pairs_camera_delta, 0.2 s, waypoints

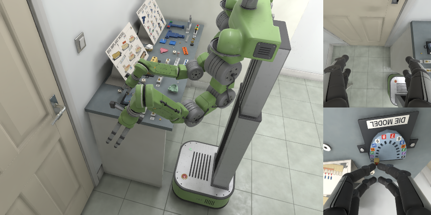R -231 -113 1536, -50 47 73, -34 66 -67, 2, tips 18 -10 146, 18 8 145, -18 9 146, -18 -9 146. L -176 91 1005, -47 52 71, 26 -68 68, 126, tips 18 74 147, 18 -74 147, -18 -74 147, -18 74 147. Base. Camera 1085, 3 -70 -71

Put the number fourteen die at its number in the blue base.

R: position x=+2 y=-5 z=-5 rotation rx=+0.0 ry=+0.4 rz=+0.3 grip=+19 thumb thumb_x=+1 thumb_y=-8 thumb_z=+1 index index_x=+0 index_y=+12 index_z=+2 middle middle_x=+0 middle_y=+8 middle_z=+1 ring ring_x=+0 ring_y=-7 ring_z=+1 | L: position x=+0 y=+0 z=+0 | base forward=+0 left=+0 turn_left=+0.0
